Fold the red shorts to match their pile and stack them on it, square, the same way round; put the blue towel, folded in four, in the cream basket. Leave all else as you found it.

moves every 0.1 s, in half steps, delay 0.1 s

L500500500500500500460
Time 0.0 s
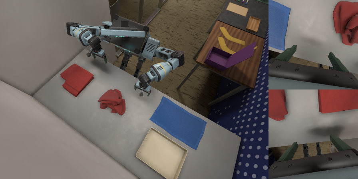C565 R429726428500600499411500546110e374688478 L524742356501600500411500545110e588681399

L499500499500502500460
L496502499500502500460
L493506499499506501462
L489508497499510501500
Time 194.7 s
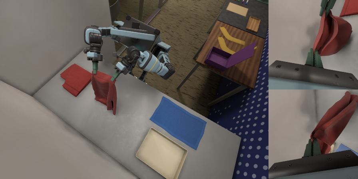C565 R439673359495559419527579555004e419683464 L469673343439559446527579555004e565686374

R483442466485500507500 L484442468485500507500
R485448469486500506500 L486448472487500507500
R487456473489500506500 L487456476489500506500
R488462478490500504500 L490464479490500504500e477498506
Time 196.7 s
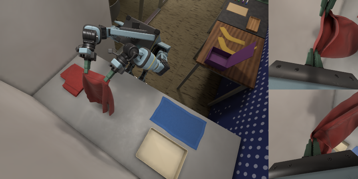C565 R433654348491545411521588542004e438677457 L464654332436545438521588543004e554681379

hold
hold
hold
hold
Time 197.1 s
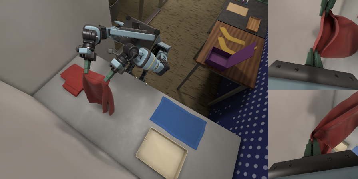C565 R433654348491545411521588542004e438677457 L464654332436545438521588543004e554681379

hold
hold
hold
hold
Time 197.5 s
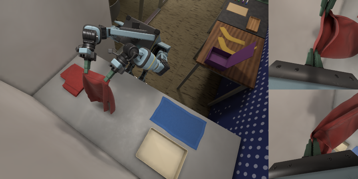C565 R433654348491545411521588542004e438677457 L464654332436545438521588543004e554681379

hold
hold
hold
hold
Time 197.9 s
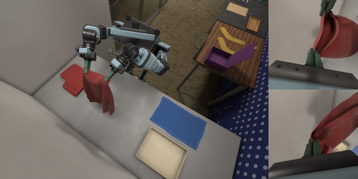C565 R433654348491545411521588542004e438677457 L464654332436545438521588543004e554681379

hold
hold
hold
hold
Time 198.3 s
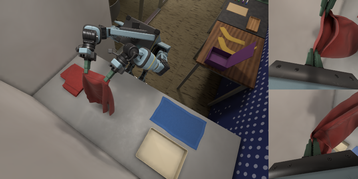C565 R433654348491545411521588542004e438677457 L464654332436545438521588543004e554681379

hold
hold
hold
hold
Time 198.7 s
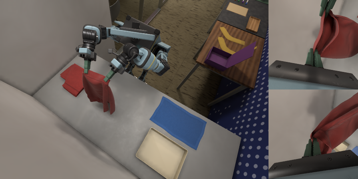C565 R433654348491545411521588542004e438677457 L464654332436545438521588543004e554681379

hold
hold
hold
hold
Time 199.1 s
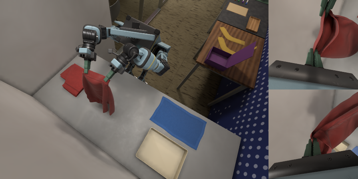C565 R433654348491545411521588542004e438677457 L464654332436545438521588543004e554681379

hold
hold
B502501497
B509504486
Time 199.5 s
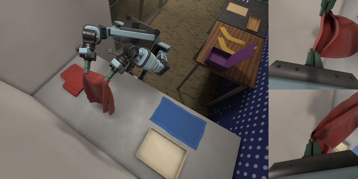C565 R433654348491545411521588542004e438677457 L464654332436545438521588543004e554681379

B519509469
B530514453
B538517441
B542519433
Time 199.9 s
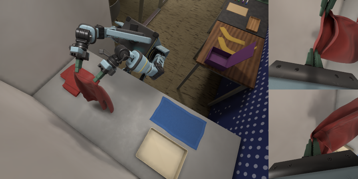C565 R416654349482545412525588540004e433677457 L445654330430545445525588540004e543681370

B543519431
B542518434
B537516442
B529513454
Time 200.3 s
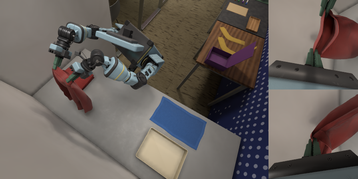C565 R383654355465545418533588534004e421677458 L408654331420545460533588535004e512681350

B519509469
B508504486
hold
L506496503499500501500
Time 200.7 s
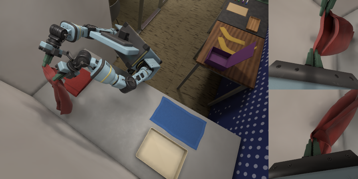C565 R370654359459545421535588531004e416677459 L393654333417545467535588532004e495681343

L501498501
hold
hold
hold
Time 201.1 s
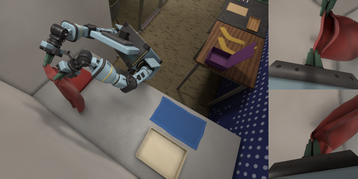C565 R371654359459545421535588531004e416677459 L394654333417545466535588532004e495681343

hold
hold
R500500500
hold
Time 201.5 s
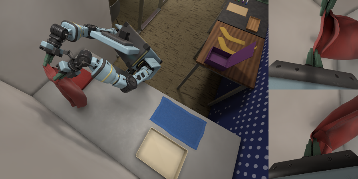C565 R371654359459545421535588531004e416677459 L394654334417545466535588532004e495681343

hold
hold
hold
hold
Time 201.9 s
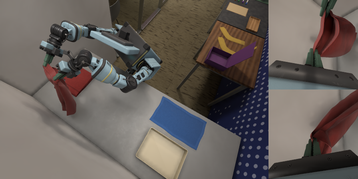C565 R371654359459545421535588531004e416677459 L394654334417545466535588532004e495681343

hold
hold
hold
hold
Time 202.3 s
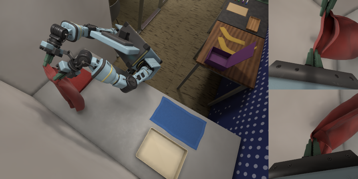C565 R371654359459545421535588531004e416677459 L394654334417545466535588532004e495681343

hold
hold
hold
hold
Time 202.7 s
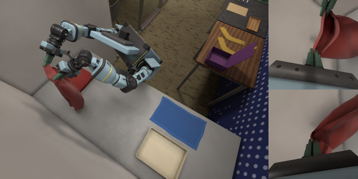C565 R371654359459545421535588531004e416677459 L394654334417545466535588532004e495681343

hold
hold
hold
hold
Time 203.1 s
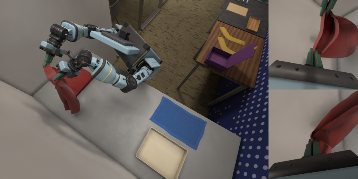C565 R371654359459545421535588531004e416677459 L394654334417545466535588532004e495681343

hold
hold
hold
hold
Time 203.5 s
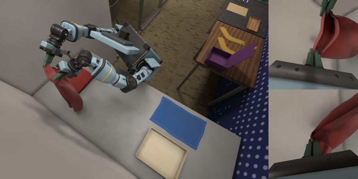C565 R371654359459545421535588531004e416677459 L394654334417545466535588532004e495681343

hold
hold
hold
hold
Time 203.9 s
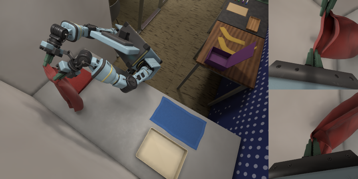C565 R371654359459545421535588531004e416677459 L394654334417545466535588532004e495681343

hold
hold
hold
hold
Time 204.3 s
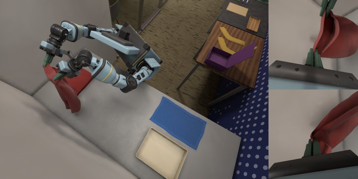C565 R371654359459545421535588531004e416677459 L394654334417545466535588532004e495681343

hold
hold
hold
hold
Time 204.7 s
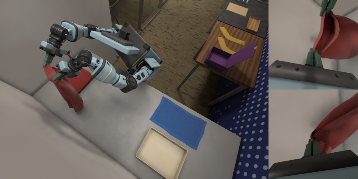C565 R371654359459545421535588531004e416677459 L394654334417545466535588532004e495681343

hold
hold
hold
hold
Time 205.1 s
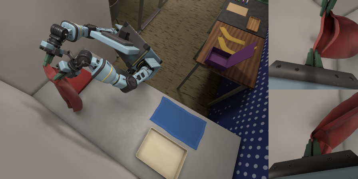C565 R371654359459545421535588531004e416677459 L394654334417545466535588532004e495681343

hold
hold
hold
hold
